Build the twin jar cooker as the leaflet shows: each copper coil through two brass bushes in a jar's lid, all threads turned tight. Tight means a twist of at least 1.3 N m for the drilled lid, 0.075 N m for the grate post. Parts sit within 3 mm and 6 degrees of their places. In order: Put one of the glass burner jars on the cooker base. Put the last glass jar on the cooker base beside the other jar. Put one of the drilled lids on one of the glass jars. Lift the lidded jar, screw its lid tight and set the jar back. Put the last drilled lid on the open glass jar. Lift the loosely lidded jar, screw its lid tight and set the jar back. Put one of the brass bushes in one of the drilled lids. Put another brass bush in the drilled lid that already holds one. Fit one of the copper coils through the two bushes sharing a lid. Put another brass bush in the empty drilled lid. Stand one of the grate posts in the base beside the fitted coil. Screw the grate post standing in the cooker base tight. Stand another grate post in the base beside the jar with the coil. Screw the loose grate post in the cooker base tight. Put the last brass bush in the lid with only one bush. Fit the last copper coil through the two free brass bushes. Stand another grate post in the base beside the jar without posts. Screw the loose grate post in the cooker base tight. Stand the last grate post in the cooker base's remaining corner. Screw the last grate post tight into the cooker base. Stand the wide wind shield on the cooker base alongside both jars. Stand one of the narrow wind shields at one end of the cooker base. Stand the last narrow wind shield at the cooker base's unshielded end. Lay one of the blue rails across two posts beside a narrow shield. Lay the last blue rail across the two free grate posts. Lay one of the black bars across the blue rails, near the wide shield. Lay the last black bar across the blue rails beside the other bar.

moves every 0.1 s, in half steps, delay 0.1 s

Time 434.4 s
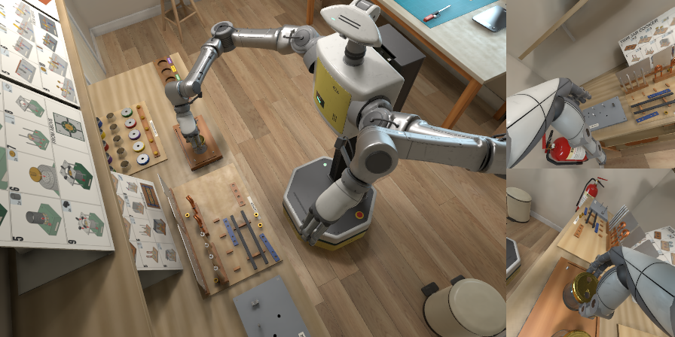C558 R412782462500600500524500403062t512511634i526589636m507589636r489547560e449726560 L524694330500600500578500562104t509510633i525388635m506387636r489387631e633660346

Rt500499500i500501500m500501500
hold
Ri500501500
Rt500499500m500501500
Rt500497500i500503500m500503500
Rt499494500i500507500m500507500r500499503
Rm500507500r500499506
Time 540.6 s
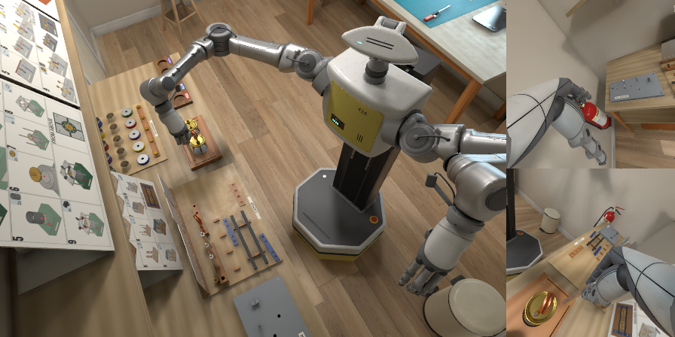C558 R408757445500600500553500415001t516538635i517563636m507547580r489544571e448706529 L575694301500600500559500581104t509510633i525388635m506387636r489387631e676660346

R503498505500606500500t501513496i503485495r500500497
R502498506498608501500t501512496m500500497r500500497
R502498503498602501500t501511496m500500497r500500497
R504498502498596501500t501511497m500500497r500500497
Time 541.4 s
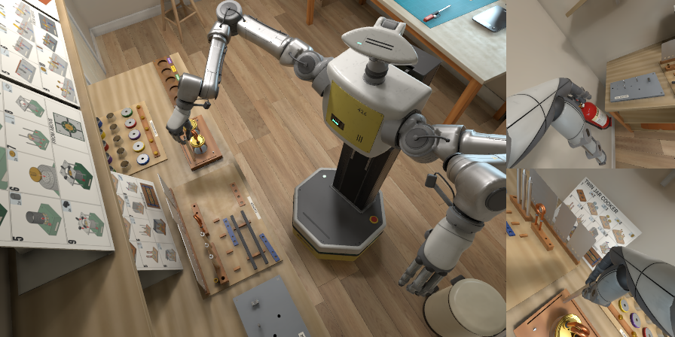C558 R408757445501600501420501440000t517539634i518563636m507547571r489545563e459697544 L575694302500600500559500581104t509510633i525388635m506387636r489387631e675660346

R503498501499614503500t501511496m500500497r500501498
R503498501501618502500t501511496m500501498
R503498501503608501500e443550408
R503496501503570501500t501512496m500501499r500501499
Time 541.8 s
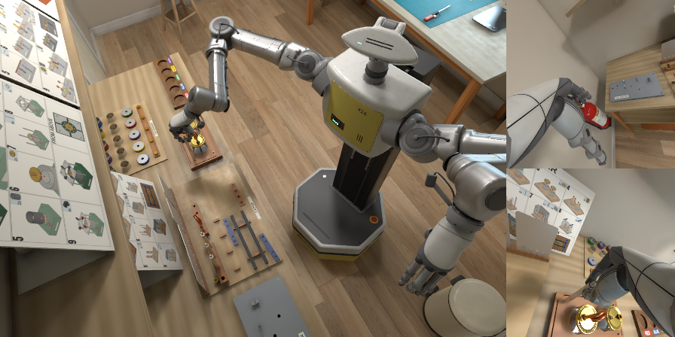C558 R408757445501600499401501515001t517538634i518562636m507548569r489546561e449707531 L575694301500600500559500581104t509510633i525388635m506387636r489387631e675660346

hold
R504496502503506501500
hold
hold
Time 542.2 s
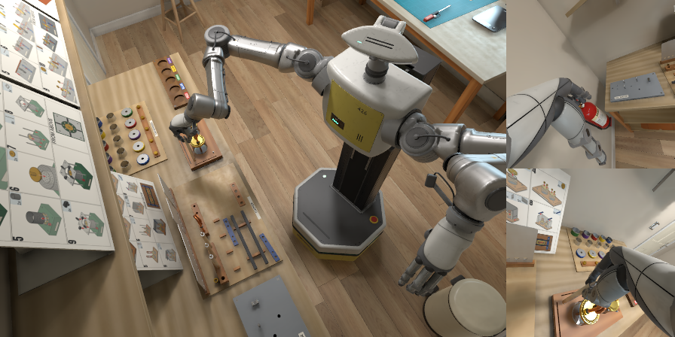C558 R408757445500600500404500527001t517538634i518562636m507549568r489546560e447708527 L575694302500600500559500581104t509510633i525388635m506387636r489387631e676659347

R501496502500498500500t501509497i501489496
R501498502500488500500t500503499i500496499
R501498502500456500500t500499500i500501500
R504498502500422500500
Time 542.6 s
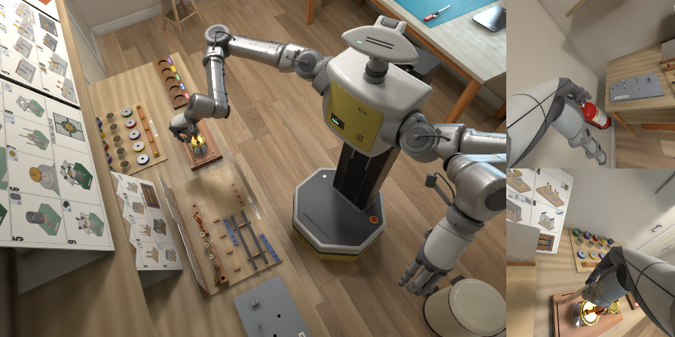C558 R408757445500600500402500521002t516537634i518563636m507549568r489546560e448708528 L575694301500600500559500581104t509510633i525388635m506387636r489387631e676659347

R502498503500402500500i500501500
R502498503497398499500t500499500i500501500
R502498503497398499500t500497500i500502500
R502498503497398499500t499496500i500504499
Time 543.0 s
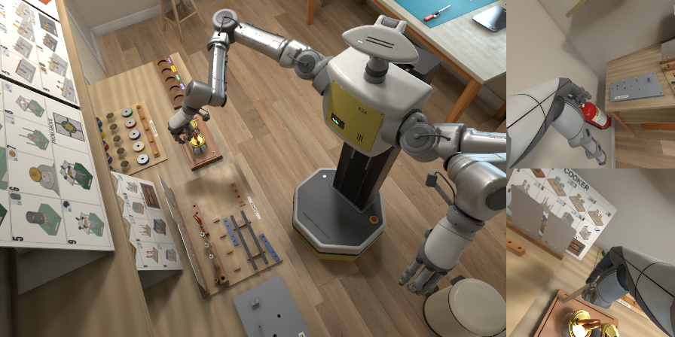C558 R408758445501600502415501448005t516536634i518566636m507549568r489546560e458699543 L575694302500600500559500581104t509510633i525388635m506387636r489387631e676659347

R501496502497402499500t500498500
R498496501497408499500
R498496501497410499500i499501500m500499505r500498505
R500496500496408498500i499500500m500499506
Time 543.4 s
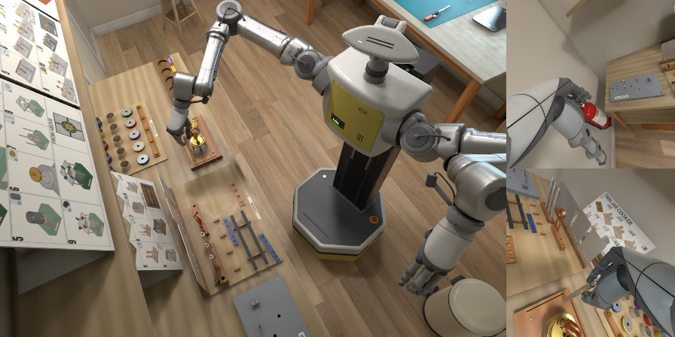C558 R408757446500600502458502409009t516533634i518569635m507549568r489546560e460695545 L575694302500600500559500581104t509510633i525388635m506387636r489387631e676659346

R503496501496404498500m500500506r500499506
R504496499499402498500i499499500m499500504r500499506e460536447
R503496498499400498500m499501504r500499506
R503496498501398497500m500500502
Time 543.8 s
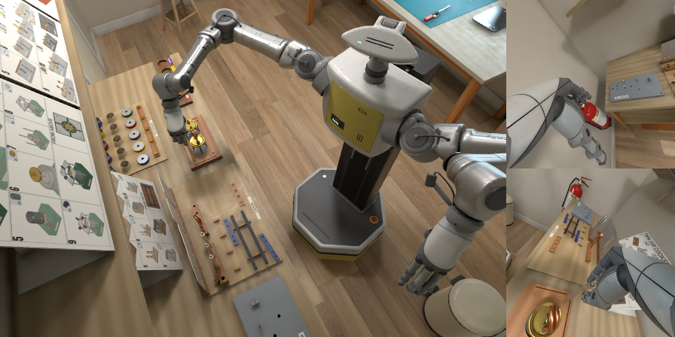C558 R408757446499600500532500405008t516534634i517569636m507548576r489544570e452701535 L575694302500600500559500581104t509510633i525388635m506387636r489387631e675661346

R503496498501422497500m500500502
R504498499501460497500m500500502
R504498502502488499500t500499500m500500502
Rm500500502
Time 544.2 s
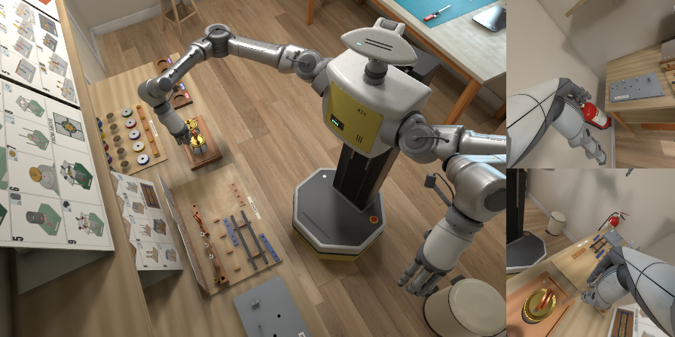C558 R408757445500600499563500423008t516533634i516568636m507548579r489543571e447706527 L575694301500600500559500581104t509510633i525388635m506387636r489387631e675661346

Rm500499502
R502498499502502499500t500504500i500496500
R502498499500506500500i501495500
R501498502500508500500t501504500i501495500
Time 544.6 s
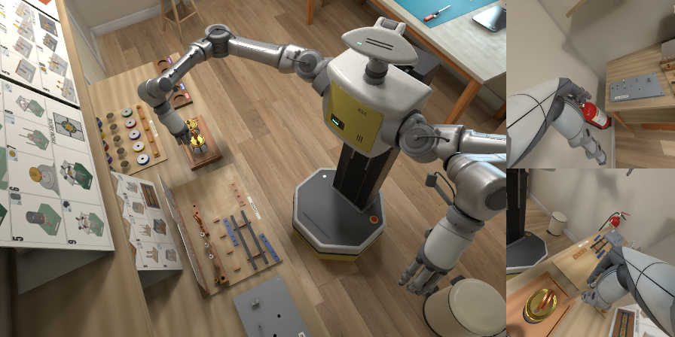C558 R408757445500600500563500422006t516535634i517566636m507547581r489543571e447706527 L575694302500600500559500581104t509510633i525388635m506387636r489387631e675661346

R502498503500508500500t501504500i501495500
R504498502500506500500t501504500i500499500
R503498501500506500500t500499500i500497499
R501500502500534500500t500504499i501492498m500500499r500500499
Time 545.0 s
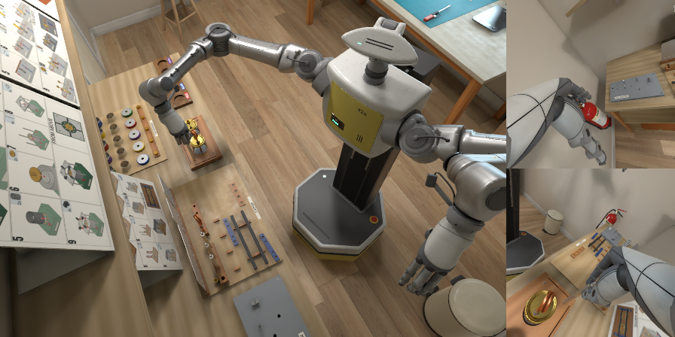C558 R408757445500600500559500419002t516538635i517564636m507547581r489543571e448706528 L575694302500600500559500581104t509510633i525388635m506387636r489387631e675661346

R501500502500576500500t501509497i502488496m500500497r500500497
R502498503501602502500t501513495i502486495m500500496e549446573
R502498506499608503500t501512496r500500497
R501498504498604504500t501512496m500500497r500500497
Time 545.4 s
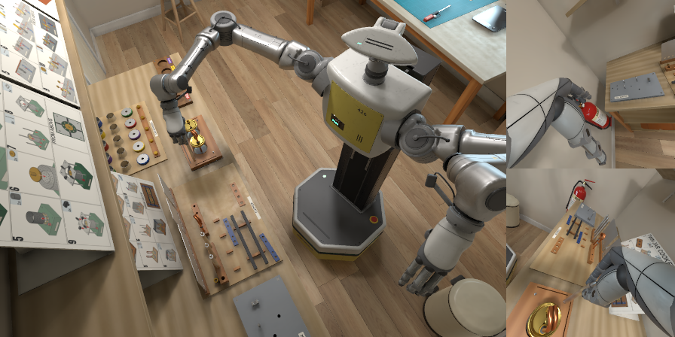C558 R408757445500600502500502400000t517539634i517563636m507547577r489543568e456697540 L575694302500600500559500581104t509510633i525388635m506387636r489387631e676660346

R502498503497598502500t501511496m500500497r500500497
R502498503497594502500t500511497m500500497r500500497
R504498502498596501500t500511496m500500497r500501497
R504498502499600503500t500511496m500500497r500501497
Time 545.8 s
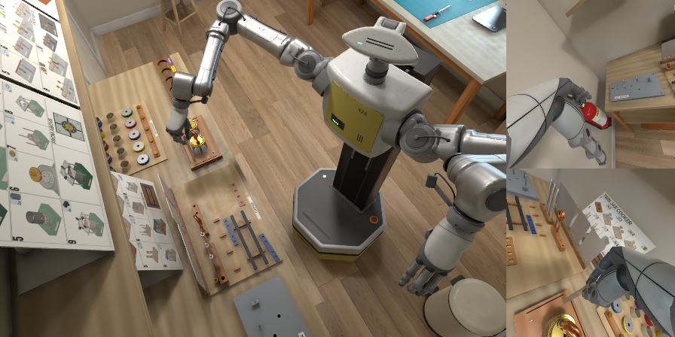C558 R408757445501600501437502423000t517539634i517563636m507547573r489544564e460694545 L575694301500600500559500581104t509510633i525388635m506387636r489387631e675660346

R503498501499604503500t500511496m500500497r500501497
R501498502499610503500t500511497m500500497r500501498
R501498502501616502500t500511497m500500497
R501496502501616502500t500511496m500501498r499502499e441554409
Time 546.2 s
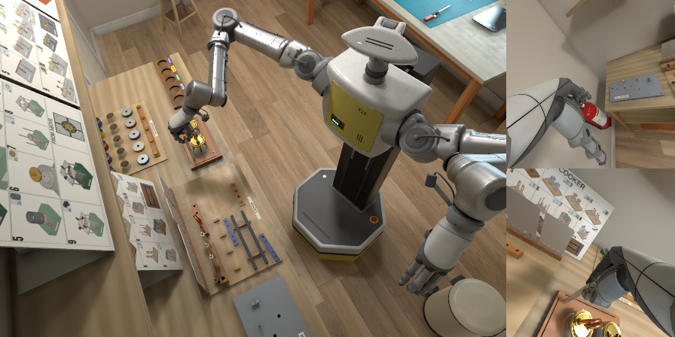C558 R408757445501600499403501478000t517539634i517563636m507547570r489545561e456700541 L575694302500600500559500581104t509510633i525388635m506387636r489387631e675660346

R503496501504588502500t500511496m500501498 Le499500496
R504496502504544502500t500512496
Rt500512496
Rt500512496
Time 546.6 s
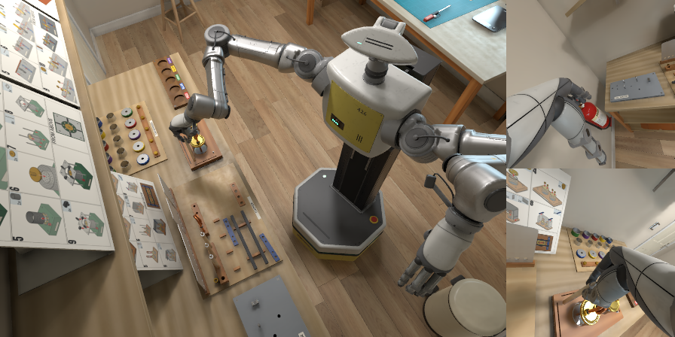C558 R408757445500600500404500527001t517538634i517562636m507548568r488547560e448708528 L575694301500600500559500581104t509510633i525388635m506387636r489387631e676660346

Rt500511497i502488496
R501496502500498500500t500505498i501494498
R501496502500496500500t500499500i500500499
R502496503500470500500i500501500
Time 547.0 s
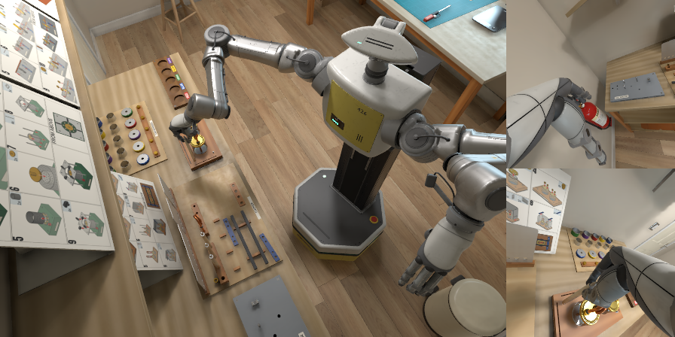C558 R408757445500600500404500526002t516537634i517562636m507548568r488547560e447708527 L575694302500600500559500581104t509510633i525388635m506387636r489387631e676660346

R502498503500434500500
R502498503500408500500t500499500i500501500e545456574
R502498503499400498500
R501498502497398499500t499497500i499503500
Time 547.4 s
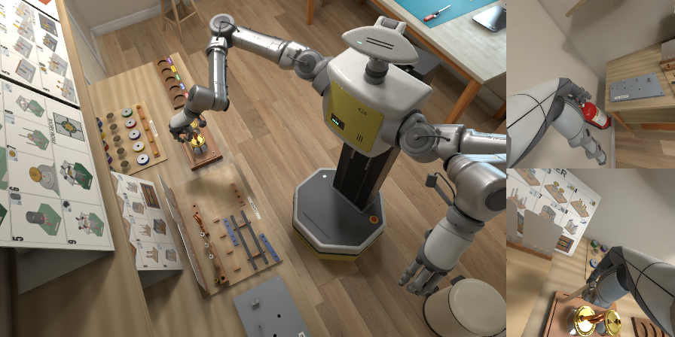C558 R408757446501600502404501471005t516536634i517565636m507548568r488547560e455700539 L575694302500600500559500581104t509510633i525388635m506387636r489387631e676660346

R501498502497398499500
R503496501497400499500t500499500
R500494500496404501500i500501500m500500502r500499503
R498496501496406501500r500498505
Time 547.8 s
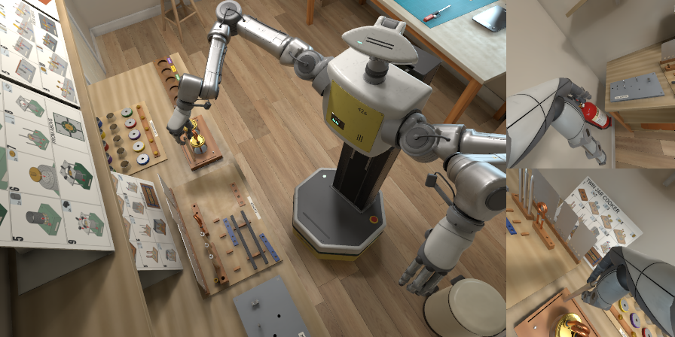C558 R408758446500600502439502421008t516534634i516567636m507548568r488547560e460695545 L575694302500600500559500581104t509510633i525388635m506387636r489387631e675660346

R498496501497408499500t500499500m500499507r501497507
R502496499499408498500m500499505r501498506
R502496499499404498500m500497505r500499505
R503496498499398498500m500498504r500500503
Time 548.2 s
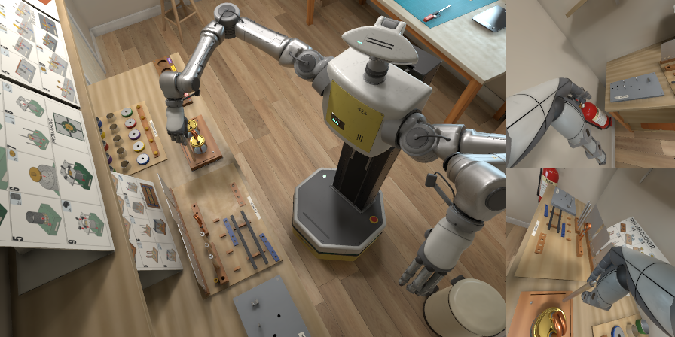C558 R408757446499600501508501400008t516533634i517568636m507546574r489543569e455698540 L575694302500600500559500581104t509510633i525388635m506387636r489387631e675660346

R503496498499396498500r500500502e447544422
R503496498501408497500m499500502
R504496499501444497500m499501502
R504498499
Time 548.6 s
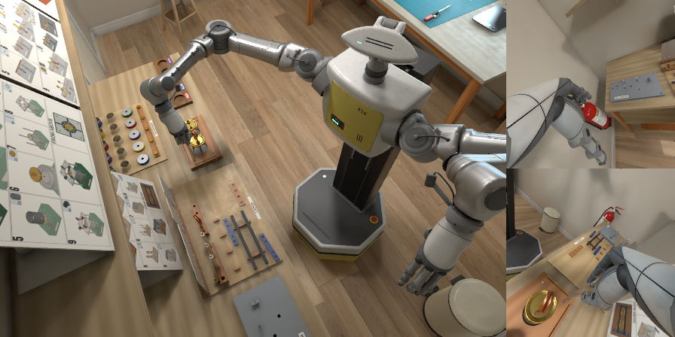C558 R408757445500600499562500422007t516533634i517568636m507545578r489543571e448704527 L575694301500600500559500581104t509510633i525388635m506387636r489387631e676660346

hold
Rm500501502
Rt500501500i500496499
R500498500500504500500t501504501i501494500m500501501
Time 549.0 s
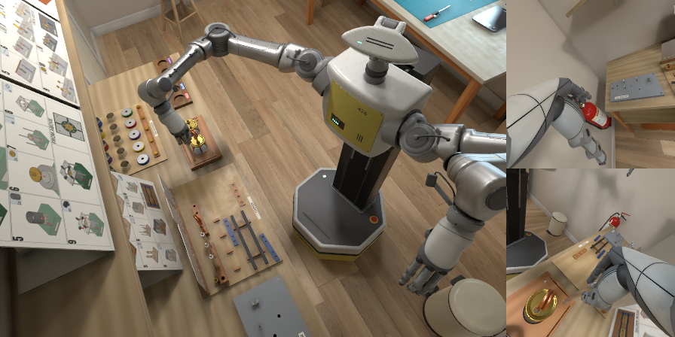C558 R408757446500600500563500423007t516533634i517567636m507546580r489543571e447705527 L575694302500600500559500581104t509510633i525388635m506387636r489387631e676660346

R500498500500506500500t501504500
R501498502500508500500t501505500i500497500
R504498502500508500500t501505500i500500499
R504498502500508500500t500501500i500498499
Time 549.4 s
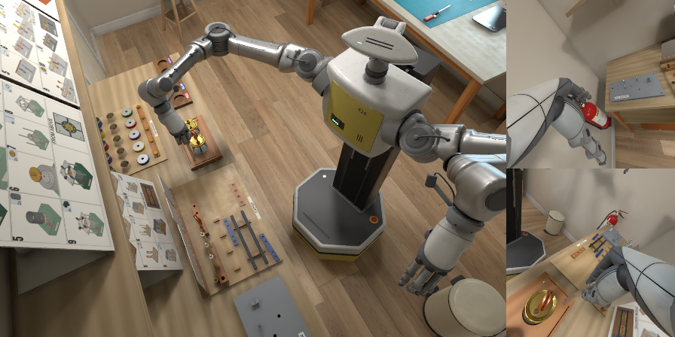C558 R408757445500600500559500419002t516538635i517564636m507547580r489543571e448704528 L575694302500600500559500581104t509510633i525388635m506387636r489387631e676660346

R501498502500520500500t500504498i501492498m500500499
R501500502501558502500t501509497i502487497m500500497r500500497
R502498503501592502500t501512496i502485495m500500496
R503498505499604503500t501512496r500500497
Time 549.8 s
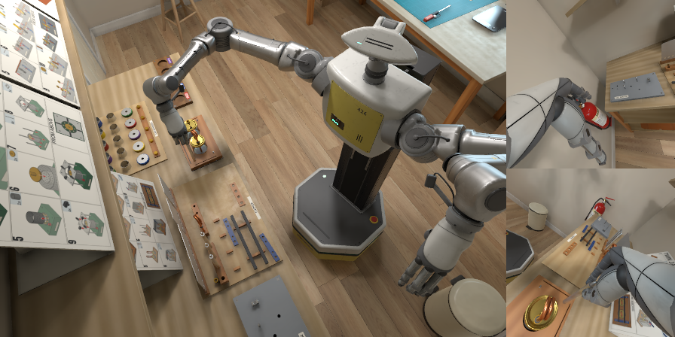C558 R408757445500600502527502404000t517539634i517563636m507547577r489544569e453700536 L575694301500600500559500581104t509510633i525388635m506387636r489387631e676660346

R501498504498604501500t501511496m500500497r500500497
R501498504498600501500t500511496m500500497r500500497
R502498503497596502500t500510497m500500497r500500497
R504498502498592504500t500510497m500500497r500501497
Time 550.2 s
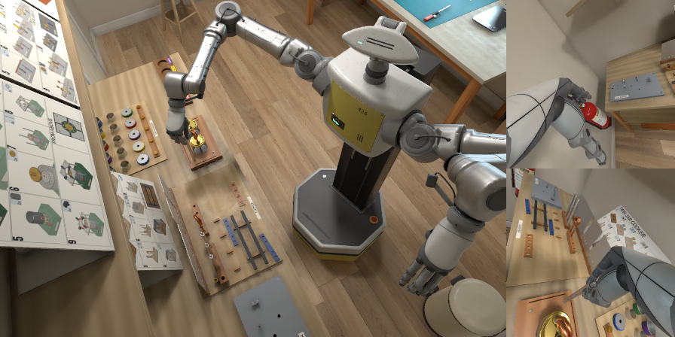C558 R408757445501600502465502406000t517539634i517563636m507547574r489544565e458694543 L575694301500600500559500581104t509510633i525388635m506387636r489387631e676660346

R504498502498596504500t500511496m500500497r500501497
R503498501499600503500t500511496m500500497r500501497
R501498502498608501500t500511496m500500497r500501498e467536465
R501498502501614502500t500511497m500500497r500501499
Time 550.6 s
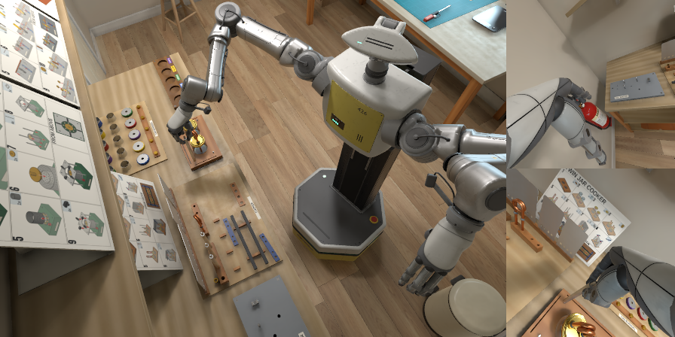C558 R408757445501600500409501458000t517539634i517563636m507548570r489545561e457698542 L575694302500600500559500581104t509510633i525388635m506387636r489387631e675660346

R501498502501616502500t500511496m500501498r500502499
R503496501501606502500t500511496e446546413
R504496502503566501500t500512496
R504496502504526502500t500512496m500500499
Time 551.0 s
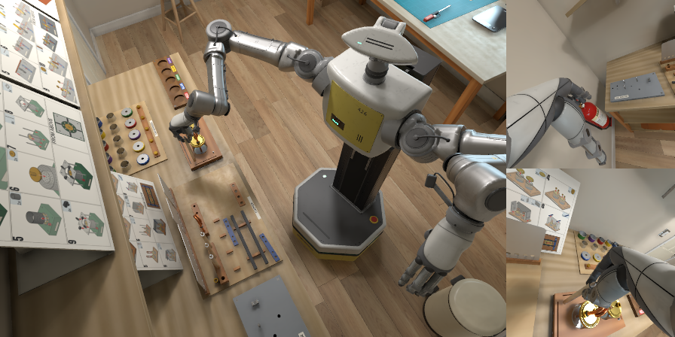C558 R408757445500600499403501525001t517538634i517562635m507549568r489547560e448706529 L575694301500600500559500581104t509510633i525388635m506387636r489387631e675660346

Rt500512496
Rt500512496
Rt500508498i502491497
R501496502502498499500t500502499i500497499
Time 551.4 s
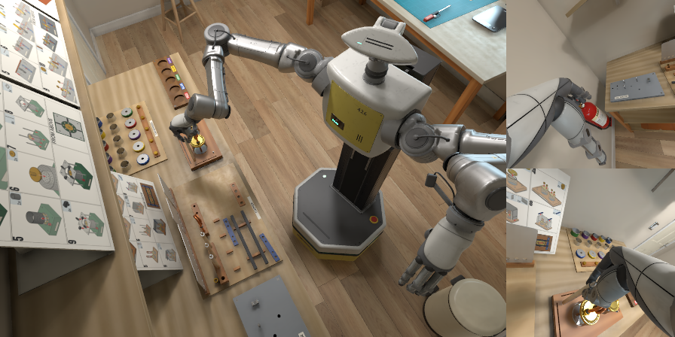C558 R408757445500600500404500527001t517538634i517562636m507549567r489547560e447706527 L575694302500600500559500581104t509510633i525388635m506387636r489387631e676660346

R501496502502486499500t500499500i500501500
R501498502500452500500
R502498503499418498500i500501500
R503498505499402498500t500499500
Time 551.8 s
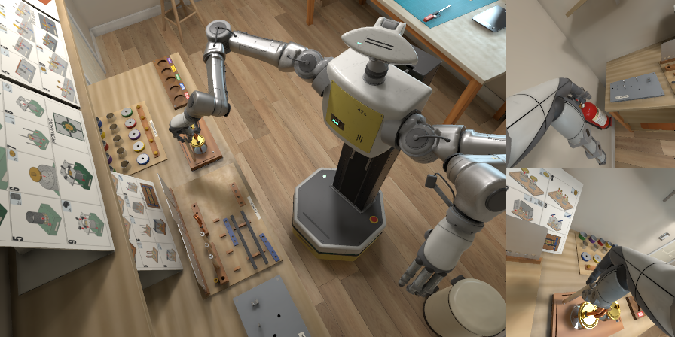C558 R408757445501600501400501497004t516536634i517564636m507549567r489547560e451703534 L575694301500600500559500581104t509510633i525388635m506387636r489387631e676660346

R502498503497398499500t499497500i499503500
R501498502496398501500i499503499
R501498502497400499500t500499500
R499496503497402499500i500501500m500500502r500499501
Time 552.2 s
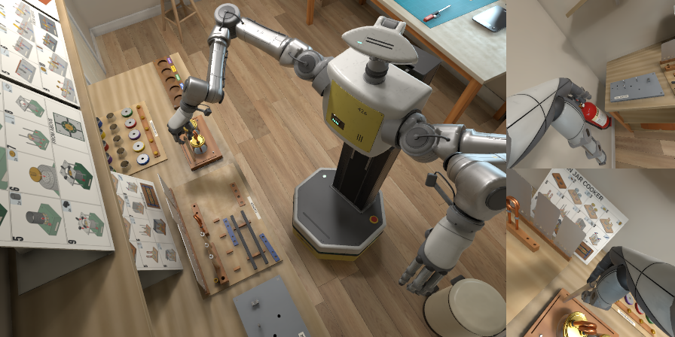C558 R408758446501600502426502432008t516534634i517567635m507549567r489547560e459695544 L575694302500600500559500581104t509510633i525388635m506387636r489387631e675660346

R499496503497406499500i500501500m500497504r500498505
R499496503497408499500t500499500m500499507r500497507
R500496500497408499500m500500505r500498507e477510472
R502496499496404498500m500502506r500499505
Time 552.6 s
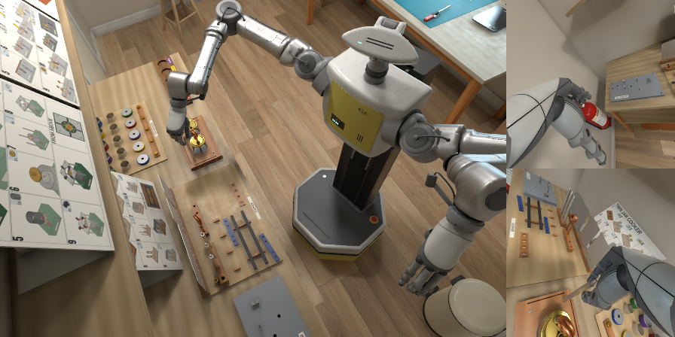C558 R408758446499600502483501402008t516534634i517569635m507547574r489544567e458694543 L575694302500600500559500581104t509510633i525388635m506387636r489387631e675660346

R503494498499400498500m500500506r500500504
R503496498499400498500
R503496498501400497500
R503496498501426497500m500500501e463532434
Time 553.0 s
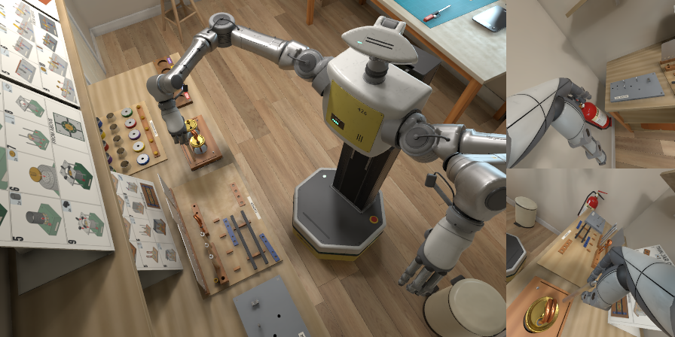C558 R408757446499600500550500413008t516533634i517569635m507547579r489544571e450703531 L575694302500600500559500581104t509510633i525388635m506387636r489387631e675660346

R503496498501464497500
hold
hold
R502498503500504500500i500501500
